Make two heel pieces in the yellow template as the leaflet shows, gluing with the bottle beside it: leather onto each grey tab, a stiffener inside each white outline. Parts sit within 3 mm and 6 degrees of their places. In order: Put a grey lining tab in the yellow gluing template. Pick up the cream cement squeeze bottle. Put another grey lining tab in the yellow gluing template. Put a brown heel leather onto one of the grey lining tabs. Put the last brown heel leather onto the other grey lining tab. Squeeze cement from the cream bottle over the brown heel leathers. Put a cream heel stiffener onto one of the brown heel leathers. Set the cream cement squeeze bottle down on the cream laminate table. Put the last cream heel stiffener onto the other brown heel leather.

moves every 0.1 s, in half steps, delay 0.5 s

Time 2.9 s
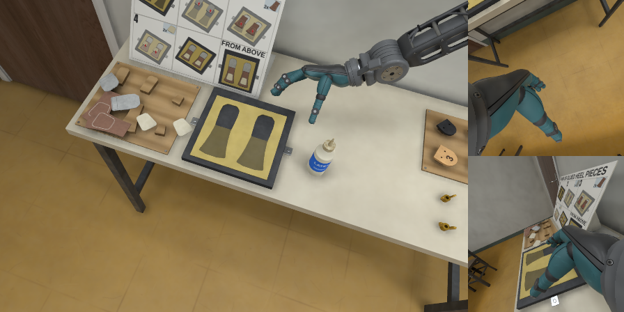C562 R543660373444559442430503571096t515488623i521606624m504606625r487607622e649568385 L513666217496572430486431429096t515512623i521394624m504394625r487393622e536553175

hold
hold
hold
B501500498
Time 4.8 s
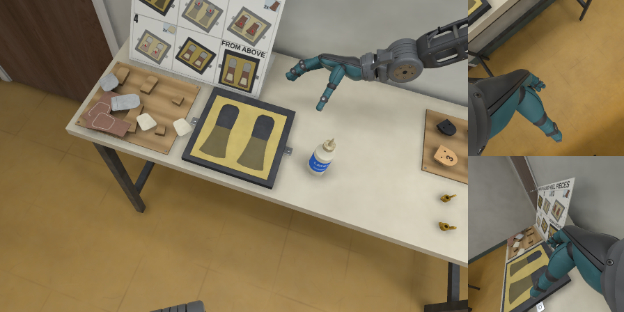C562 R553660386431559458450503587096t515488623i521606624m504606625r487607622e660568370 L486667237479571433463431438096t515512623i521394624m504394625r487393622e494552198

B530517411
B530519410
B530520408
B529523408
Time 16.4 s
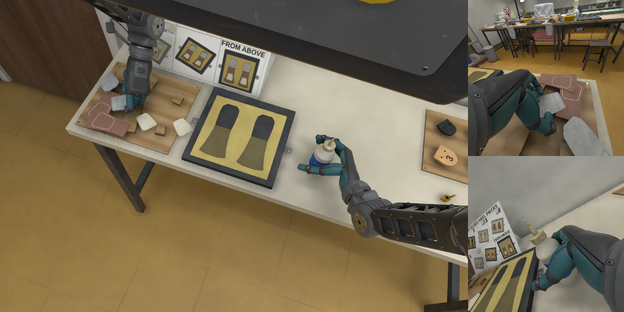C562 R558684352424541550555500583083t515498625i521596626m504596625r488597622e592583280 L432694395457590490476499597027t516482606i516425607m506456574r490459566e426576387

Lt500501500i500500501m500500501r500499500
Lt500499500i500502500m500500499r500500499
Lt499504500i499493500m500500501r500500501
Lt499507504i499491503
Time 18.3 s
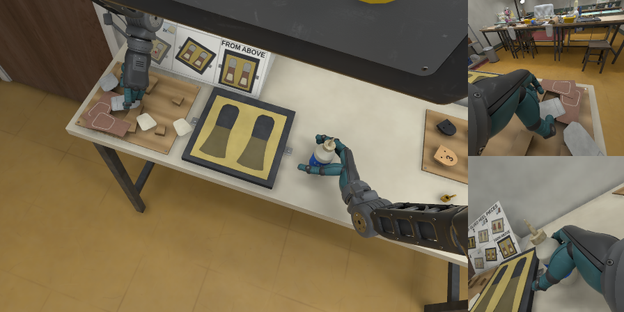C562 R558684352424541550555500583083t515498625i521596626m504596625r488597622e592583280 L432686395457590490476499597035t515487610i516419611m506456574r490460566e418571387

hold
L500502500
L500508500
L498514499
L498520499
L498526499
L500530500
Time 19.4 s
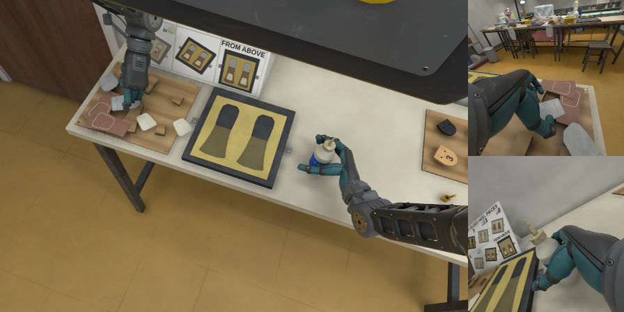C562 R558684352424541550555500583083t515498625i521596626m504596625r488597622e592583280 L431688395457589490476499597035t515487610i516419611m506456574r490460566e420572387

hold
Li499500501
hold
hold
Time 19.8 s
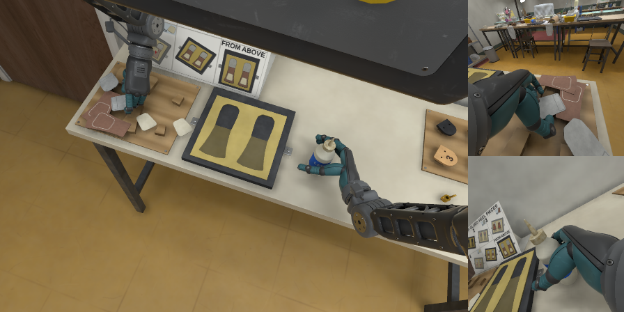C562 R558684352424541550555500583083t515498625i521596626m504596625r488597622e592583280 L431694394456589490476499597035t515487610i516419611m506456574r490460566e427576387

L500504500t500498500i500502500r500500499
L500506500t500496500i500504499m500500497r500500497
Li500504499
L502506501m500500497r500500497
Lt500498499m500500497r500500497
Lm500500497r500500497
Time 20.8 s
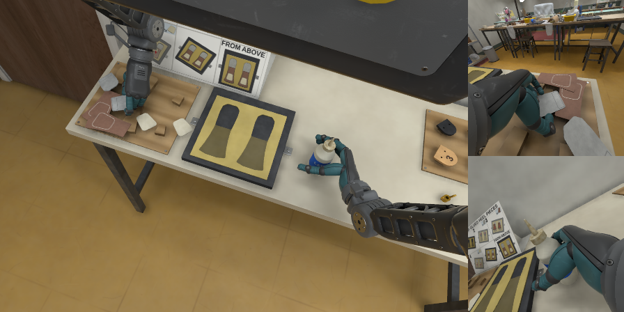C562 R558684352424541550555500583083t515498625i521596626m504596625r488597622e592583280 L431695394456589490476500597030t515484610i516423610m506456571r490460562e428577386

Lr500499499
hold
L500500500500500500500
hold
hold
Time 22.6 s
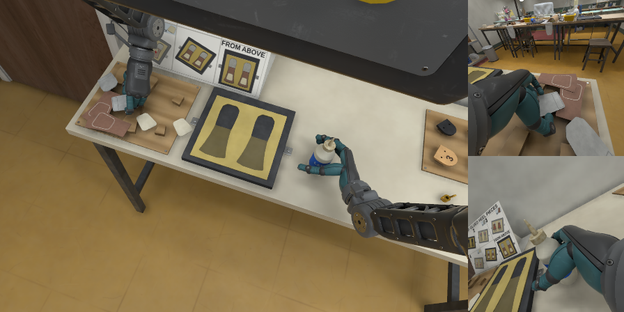C562 R558684352424541550555500583083t515498625i521596626m504596625r488597622e592583280 L431694395456589490476499597029t516484610i516423609m506456570r490459562e427576386

Rr500497500 L500496500i500502499
Rt500506501i500497501m500498500 L500490500t500498500
Rt500504500i500496500m500495500r500495500 L500478500
L500462500
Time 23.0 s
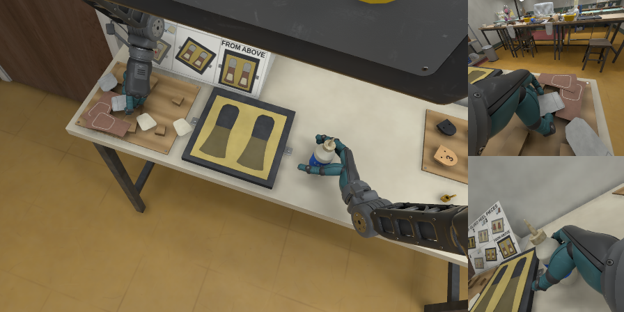C562 R558684352424541550555500583083t515498625i521596626m504596625r488597622e592583280 L431694394456589490476499597029t515484609i516423609m506456566r490459559e427576386

Rt500501499m500495500r500495500 L502448501
Rt500503500i500497500m500495500 L507440498500496500500
Rt500504500i500496500m500495500r500495500 L522440498500490500500
Rt500505500m500495500r500496500 L547444495498480499500
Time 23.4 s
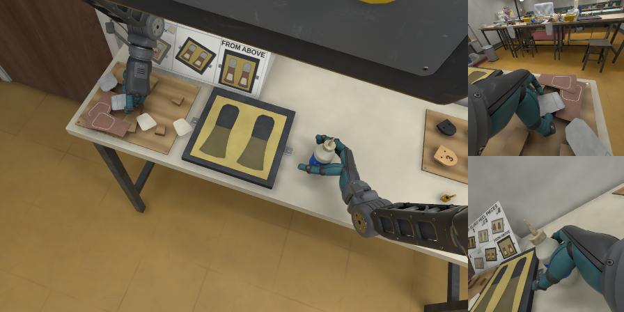C562 R558684352424541550555500583078t515501625i521594626m504594625r488593622e592583280 L431692395456589490476499597029t515484609i516423609m506456566r490458559e424575386

Ri500496500m500495500r500495500 L572454492498472499500
Rt500504500i500496500m500495500r500496500 L591468489498464499500
Rt500504500i500491500m500495500r500495500 L598484485499460497500
Rt500504500i500496500m500496500r500496500 L602494487499458497500
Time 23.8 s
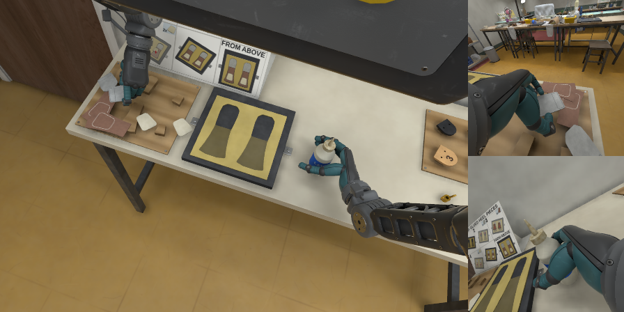C562 R558684352424541550555500583070t515504625i521590626m504588625r488588622e592583280 L433681394456589490473498596029t515483609i516423609m506456566r490458559e414569387

Rt500504500i500496500m500495500r500495500 L602498487499458497500
Rt500504500i500495500m500496500r500496500 L602500487499460497500
Rt500509500m500495500r500495500 L600500486499460497500e524520493
Rt500504500i500495500m500496500r500496500 L600502486499458497500
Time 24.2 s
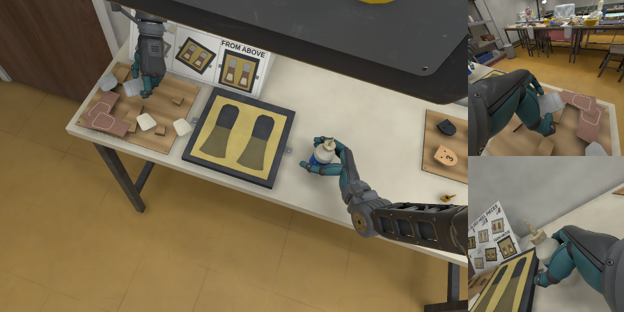C562 R558684352424541550555500583059t515509625i521584626m504582625r488582622e592584280 L450674392461590480452499588029t515483609i516423609m506456566r490458559e413569386

Rt500504500i500494500m500495500r500495500 L601506489499458497500
Rt500504500i500494500m500496500r500495500 L600516486499460497500
Ri500494500m500495500r500495500 L598526485501460496500
Rt500505500i500495500m500496500r500496500 L594538486501462496500
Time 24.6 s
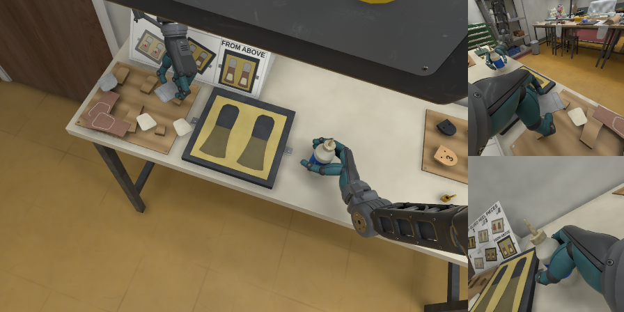C562 R558684352424541550555500583047t515515625i521577626m504576625r488577622e592583280 L471674389469590469430501571029t515483609i516423609m506456566r490458559e418573384

Rt500505500i500494500m500495500r500495500 L581548487501466498500
Rt500505500m500496500r500495500 L557548492501476498500t501498499
Rt500505500i500494500m500495500r500495500 L532542495503486499500
Rt500502499i500498499m500500499r500499500 L512532498
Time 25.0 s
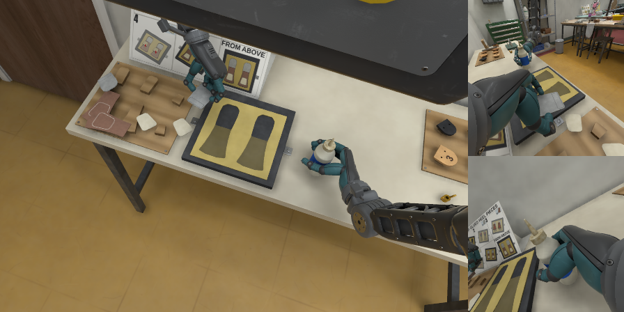C562 R558684352424541550555500583035t515520625i521571626m504571625r488571622e592583280 L491677387481590461413502549029t515483609i516423609m506456566r490458559e425578381

Rt500509498i500495498m500499499r500497499 L504520500
Rt501515496i500493497m500498499r500496499 Li500502499
Rt501517495i500492497m500496499
Ri500492498m500496499r500496499
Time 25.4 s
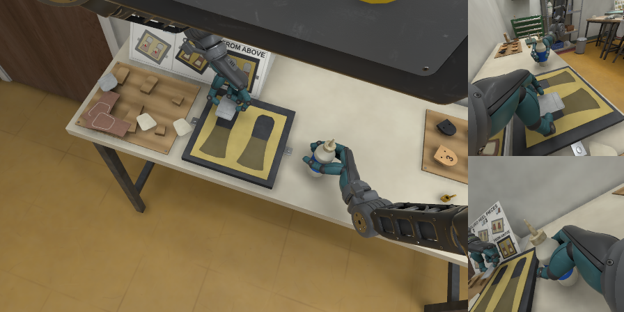C562 R558684352424541550555500583025t515525625i521564626m504565625r488567622e592583280 L504686385489590459405503532029t516483609i516423609m506456566r490458559e435583377

Rt500511497r500495498 L500502500
Rr500494498 Lt500497498i501504498
hold
Rr501496499
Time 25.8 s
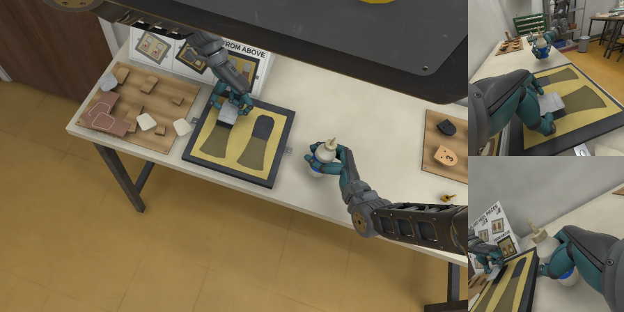C562 R558684352424541550555500583014t516532623i521560623m504562624r488567622e592583280 L504688385489591459405503532029t516483608i516423608m506456566r490458559e438584377

Li500503499
hold
hold
L500502500
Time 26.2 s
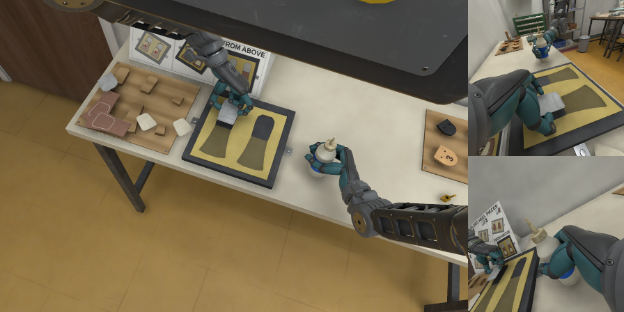C562 R558684352424541550555500583012t515532622i521559624m504560623r487566622e592584280 L504689385489591459405503532029t516483607i516424608m506456566r490458559e438584377

L497506501497498501500
L497512501
L496516500497498501500
L496518499497498501500
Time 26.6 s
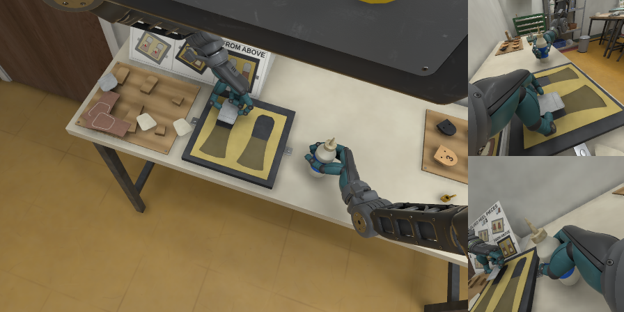C562 R558684352424541550555500583012t515532622i521559624m504560623r488566622e592584280 L505689385489591459405503532028t516483607i516423608m506456566r490458559e438584377

L496518500496498500500
L497512501
L500508500
hold
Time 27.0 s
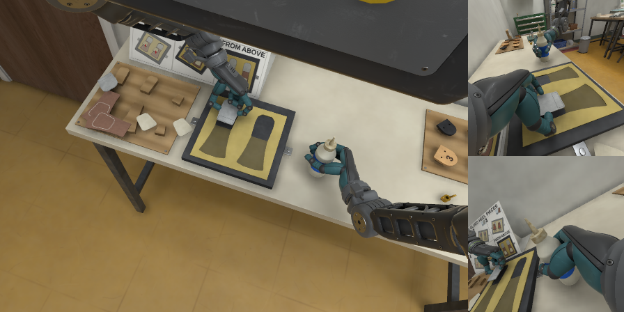C562 R558684352424541550555500583012t515532622i521559624m504560623r488566622e592584280 L504690385489590458405503531028t516483607i516423608m506456566r490458559e439585377

hold
Rt503511497r500495498
hold
hold
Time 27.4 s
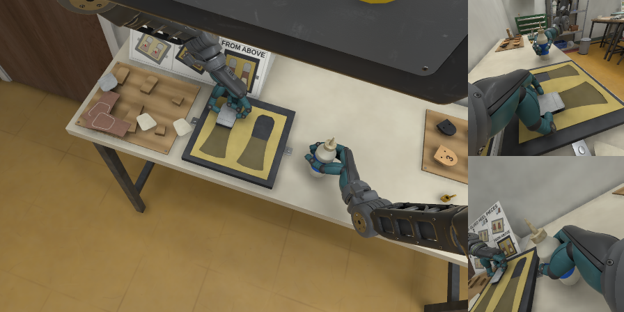C562 R558684352424541550555500583012t515532622i521559624m504560623r488566622e592584280 L503693385489589456405503530028t516483607i516423608m506456566r490458559e443585377

Lt500499500i501502499
Rt501511497r500497499 Lt499500500i500501500
Lt500502500i500498501
Lt499505503i499496505
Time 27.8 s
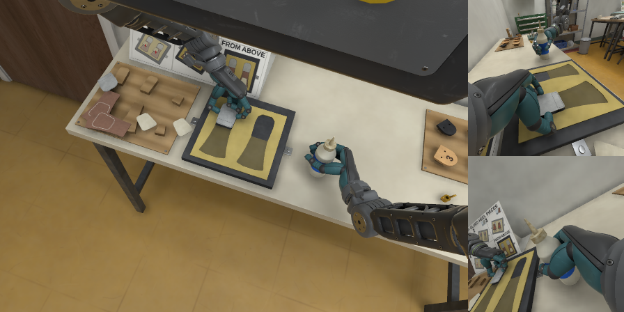C562 R558684352424541550555500583012t516532622i521559624m504560623r488565621e592584280 L503693385489589456405503530028t516483607i516423608m506456566r490458559e444585377

Li499496504
Lt499503503i499498502m500500503r500501503
hold
Lt499503502
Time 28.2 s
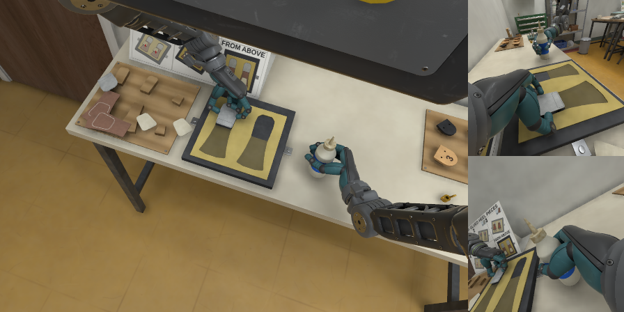C562 R558684352424541550555500583012t516532622i521559624m504560623r488565621e592584280 L503693385489589456405503530029t516483607i516422608m506456566r490458559e443585377

Lt498503502
hold
Lt497504502
Lt497507506i500497504m500500501r500500501
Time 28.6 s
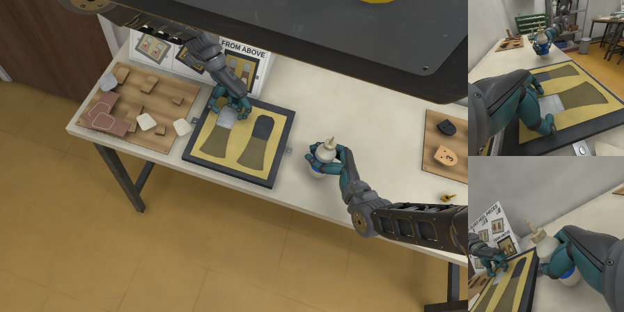C562 R558684352424541550555500583012t516532622i521559624m504560623r488565621e592584280 L504693385489589456405503530033t516486609i515419612m506456567r490459560e443585377

Lt497508506m500500503r500500502
L494504498t496508505i500498503m500500504r500500503
Lt493509503m500500504r500501503
hold
Lr500500502
Lt493509501m500500501
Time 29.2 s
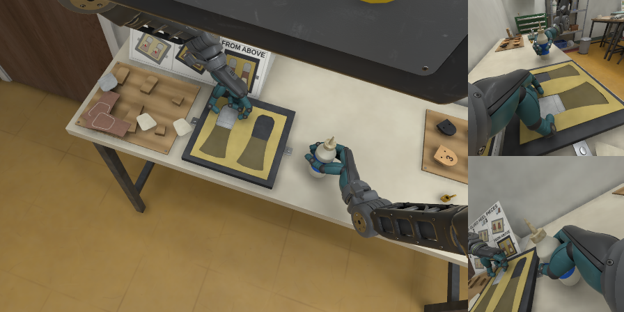C562 R558684352424541550555500583012t516532622i521559624m504560623r488565621e592583280 L504692385489589456405503530035t517486612i515417614m506456569r490459562e443585378

hold
Rt501510498 Lt492510500
hold
R498496499 L489506496
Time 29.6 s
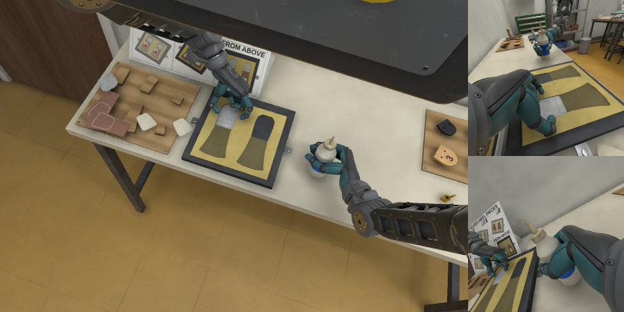C562 R558684352424541550555500583012t516532622i521559624m504560623r488565621e592584280 L505692386489589456405503530036t517487615i515416615m506456574r490460566e443585378

R500486500 L488498497t492510501
R500472500t501509498i499495499 L490484498t493509500
R500456500t500506499i499497500m500501501r500498499 L492466499501502498500
R498442499 L491450501501508498500t503495499i500502500
R500436500499502502500t501508498i500495498 L479442505500516500500t506487499i501507499m500500499r500500498e450478519
R502436501496504505500t502511497i500493497m500499499 L468444511502524501500t505491500i500503500m500501500r500500499
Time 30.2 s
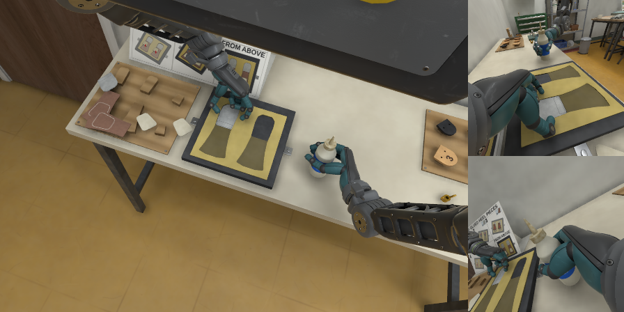C562 R558683352424541550555500583013t516531623i521559624m504560623r488565621e592583279 L504692385489589456405503530039t514491614i515416615m506456574r490459566e442585377

R501438503488506508500t502513496i500492497 L457450515504534501500t503491499i501506499m500500498r500500498
R504446501481508514500i500494499 L450466512504538501500t502490498i501508498m500500497r500500497
R504462501475510520500t501511497r501497499 L447480513504540501500t501489498i501510498m500500497
R506480502471512523500 L447492513506540502500t501493498m500500497r500500497
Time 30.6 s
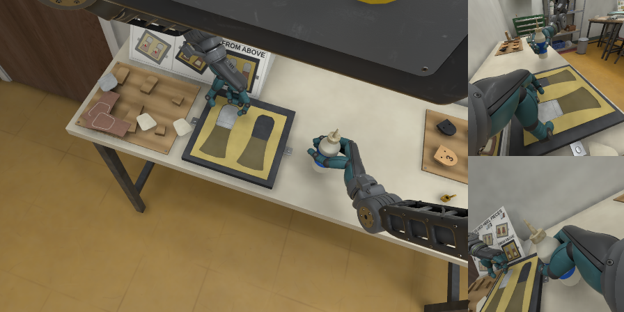C562 R558674352424542550555500583015t515530623i520560625m504561624r487565621e596579272 L502685385488590458406503533042t511493614i515417615m506456574r490459566e435584377

R506492502470514522500 L447498515506542502500t500508500i499492500m500500503r500500503
R506500500470514522500 L449500514506540502500t500512500i499489499
R506502500469512524500i499492497 L447500513504540501500i499490499r500500504
R506502502469512524500 L447500513504540500500
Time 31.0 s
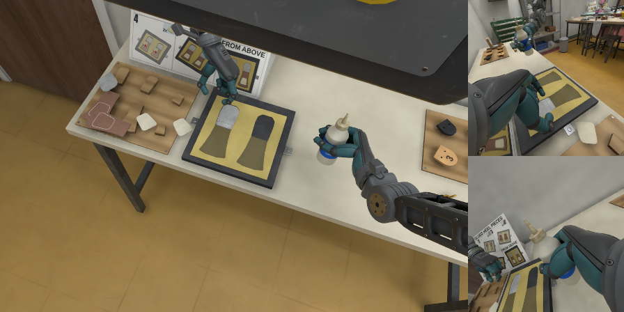C562 R559662352423541549559515579012t515533622i521559624m504560623r487565621e602569261 L492675388476591465418500557021t515478612i516428613m506457571r490459563e427578383

R507502503470512522500 L447500513504542500500
R504502500468512522500 L445500513506540500500
R506502500468512522500t503510498i500494499 L445498515506540500500
R506502500470514522500 L445498513505540498500
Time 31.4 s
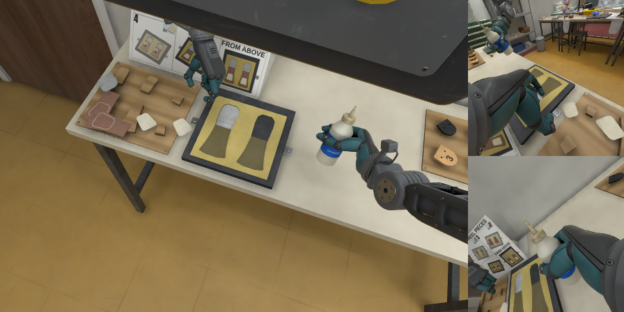C562 R560661353422539548561538569012t515533622i521559624m504560623r488565621e604567259 L482675391468592475434497575031t516485612i515421613m506457574r490460565e426576386

R506502500470514522500 L445500513505540498500
R506502500469512524500 L444500512505540498500
R506502502469512524500 L445500513505540498500
R508502501468512522500 L445500515505540498500
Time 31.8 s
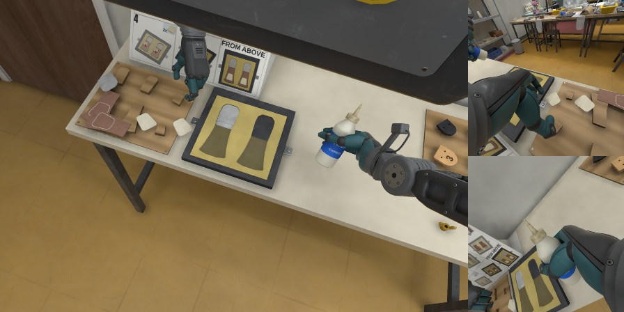C562 R561662353419537547558564551012t515532623i520558623m504560623r488565621e608565259 L470675394463592491461494592035t516488611i515419612m506457574r490459566e423573389

R504504500468512522500r500499500 L443500514505540498500
R505502498470512522500e526498521 L443500514503540497500
R506502500469512524500 L445498515503542497500
R507502498469512524500 L445498515504542495500
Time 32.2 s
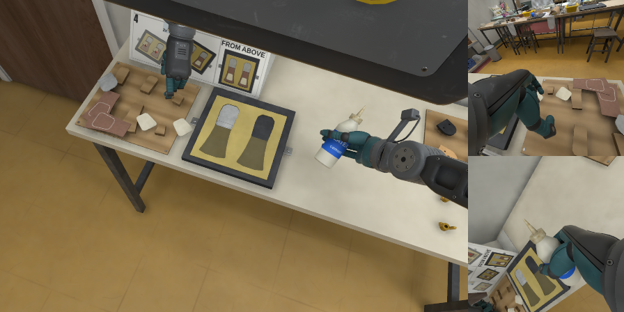C562 R562662353418533547550581530013t516532623i520559624m504560623r488565621e611564262 L459675397464593504487491599035t516488611i515419612m506457574r490459566e418570390

R504504500470512522500 L444500512504540495500
R503504499470514522500 L442500511504540495500
R504504500468512522500 L443500514501540496500
R507502498467512523500 L443500514501540496500
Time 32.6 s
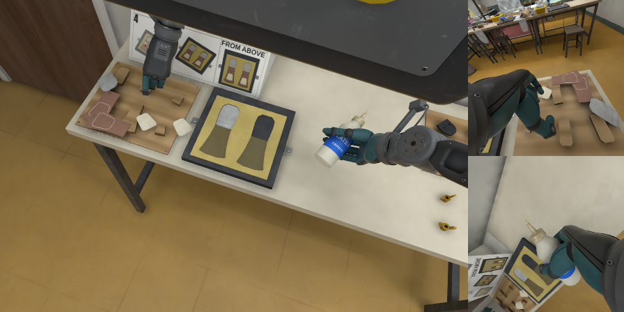C562 R563662353417530547538592507013t516532623i520559624m504560623r488565621e616564265 L447675401469594517515488598035t516488611i515419612m506457574r490459566e413565391

R507502498469512524500 L444500516502540494500
R505502498470512522500 L440502515502540494500
R503502499470512522500 L440504515502540494500
R502502501473510519500 L444512516500538494500
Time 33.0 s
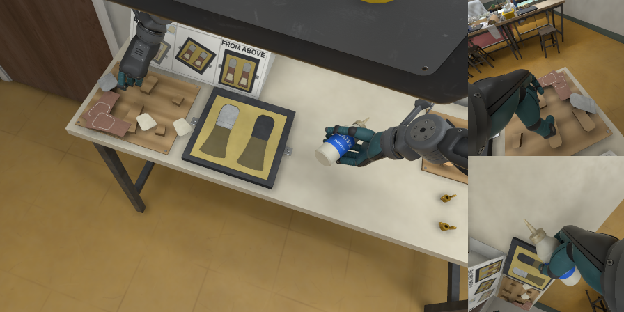C562 R564663353417528549524596487013t516532623i520559624m504560623r488565621e618565268 L438675403477594526539484591035t516488611i515419612m506457574r490459566e409562390

R503502499479508515500 L447524513500538494500
R501500498487506510500 L456534513501530496500
R501500498 L471540508501520498500
L486538503501512498500
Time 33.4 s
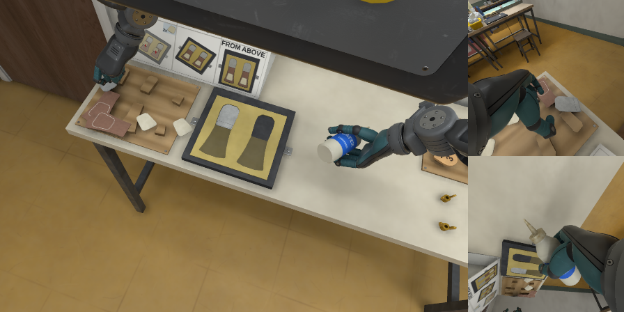C562 R565663353417525550505592462013t516532623i520559624m504560623r488565621e619567272 L425675407490594532564482574035t516488611i515419612m506457574r490459566e401554389

L493530502
L498518499
hold
hold
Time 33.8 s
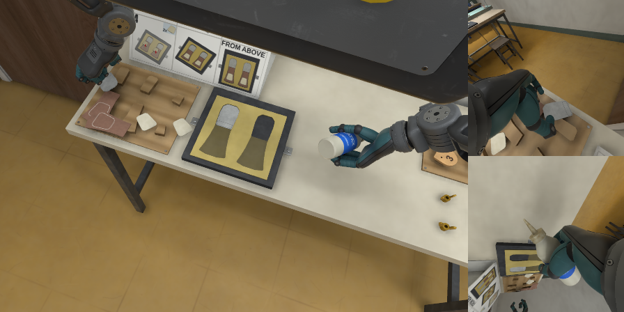C562 R565663352418524551496588452013t516532623i520559624m504560623r488565621e619568274 L417680409499594534577479560035t516488611i515419612m506457574r490459566e400553388

hold
hold
hold
L501502503498500499500
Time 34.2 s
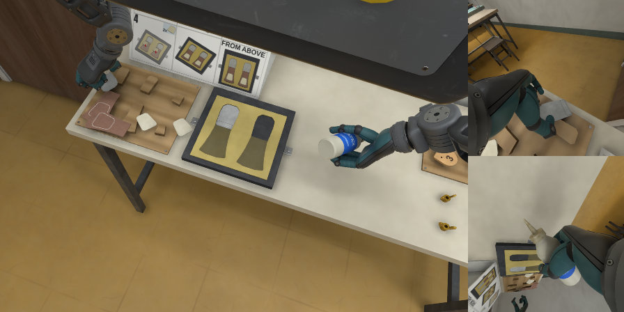C562 R565664352418524551496588452013t516532623i520559624m504560623r488565621e618568274 L416686409501594534579479557035t516488611i515419612m506457574r490459566e402557388

L501506503
L502510505498500499500
L503514503496502499500
L504518506
L505522504496502500500
L506524502
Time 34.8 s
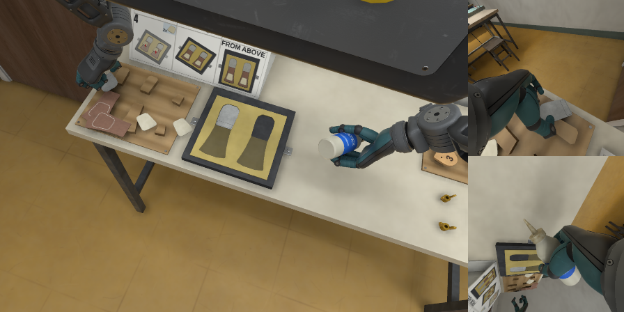C562 R565664352418524551496588453013t516532623i520559624m504560623r488565621e618568274 L416686410501594533579479557035t516488611i515419612m506457574r490459566e402557388

L504524500
L503520499
L503516497
L503512499
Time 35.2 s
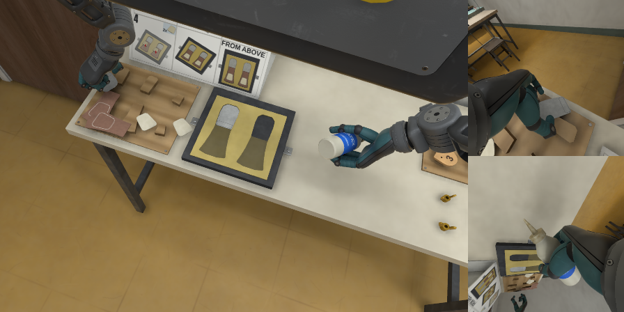C562 R565664352418524551496588453013t516532623i520559624m504560623r488565621e618568274 L417689410502595531580480557035t516488611i515419612m506457574r490459566e405560388

L501508498
L498504499
L500502500
hold
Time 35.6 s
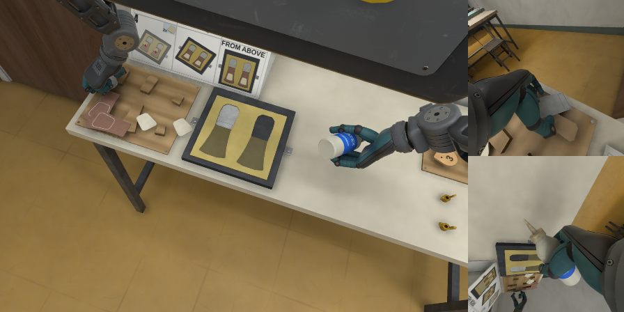C562 R565664352418524551496588453013t516532623i520559624m504560623r488565621e618568274 L417693410502595530580480557035t516488611i515419612m506457574r490459566e408563388

hold
hold
Lt501495495i501505495
hold
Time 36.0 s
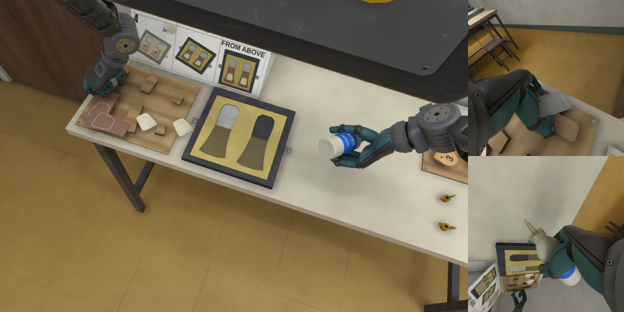C562 R565664352418524551496588453013t516532623i520559624m504560623r488565621e618568274 L418695410502595530580481557035t516488611i515419612m506457574r490459566e409564388

hold
Lt500496498i501504499
Rt501511497i500492497 Lt499499500i500502500
Lt499498500i500503500m500500498r500500498
Li500503499m500500497r500500497
Lt500498499m500500497
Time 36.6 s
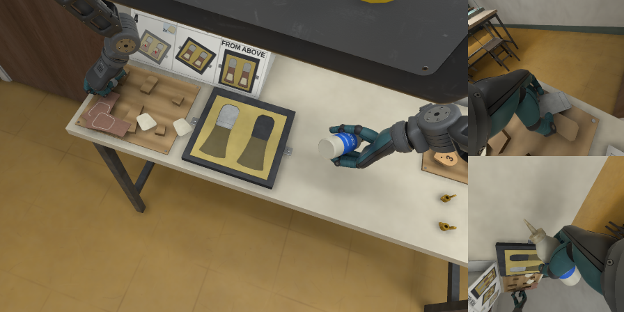C562 R565664352418524551496588453013t516532623i520559624m504560623r488565621e618568274 L418695410502595530580480557028t517483607i516424607m506457574r490459566e409564388

Lm500500497r500500497
hold
hold
L500494500
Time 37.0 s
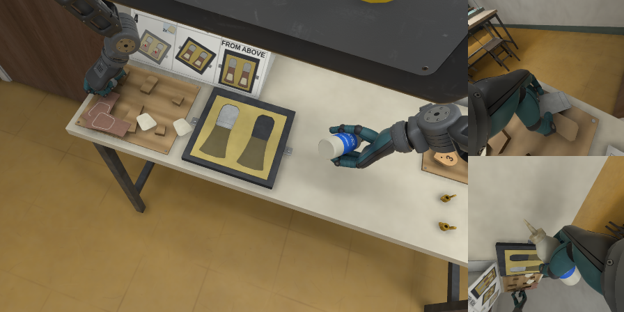C562 R565664352418524551496588453012t515532623i521558623m504560623r488565621e618568274 L418695410502595530580481557028t516483607i516424608m506456572r490459564e409564388

L500482500
L500464500
L499450502m500500499r500499499
R500500500498500499500 L504442500500498500500
L510440497500494500500
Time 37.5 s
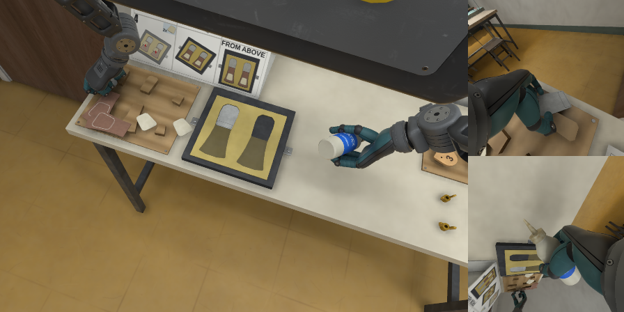C562 R565664352418524551496588453012t515532623i521558623m504560623r488565621e618568274 L418694410502595530580480557027t516482607i516423608m506456570r490459561e409564388

L527442491501486503500
L544448487500476504500
L562462484500468504500
L569478482502462505500e523518513
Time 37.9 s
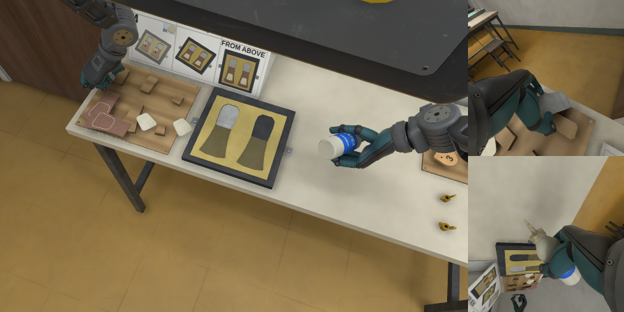C562 R565664352418524551496588452012t515532623i521558623m504560623r488565621e619568274 L418686410501595530580481557027t516482607i516423608m506456569r490459561e403557389

L574492482502460507500
L575498480500460506500
L574500482500460506500
L572500481500460506500
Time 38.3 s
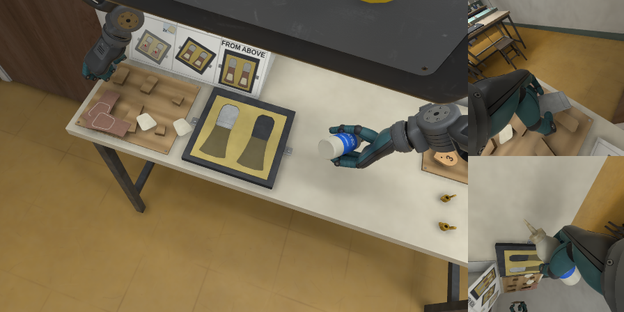C562 R565664352418525551496588452012t515532623i521558623m504560623r488565621e619568274 L424676408496595531573482566027t516482607i516423608m506456569r490458561e400553389

L574500482500460506500
L572500481500460506500
L572500481498460506500
Rt503511497i500494499r499498500 L572500481498460506500
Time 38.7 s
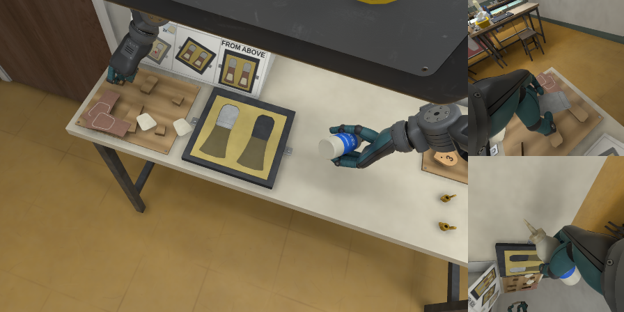C562 R565664352418525551496588452012t515532623i521558623m504560623r488565621e619568274 L438674405484594529553484583027t516482607i516423608m506456569r490458561e406558391

L573500484498460506500
L571500483498460506500
L571500483496460505500
Rt502510497r500497499 L569500482496460505500
